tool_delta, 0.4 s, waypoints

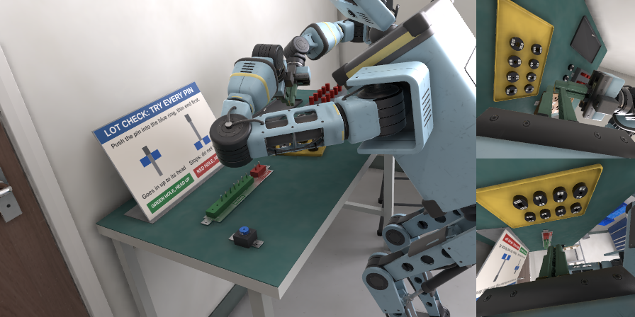R 106 429 1249, -25 65 -72, 95 1 -32, 3. L 88 399 1215, 21 77 60, 25 -63 73, 12. Base. Camera 575, -7 44 90, 99 16 0

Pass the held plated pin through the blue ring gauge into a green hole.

R500500500500500500497 L500500514500501501500 B500500500
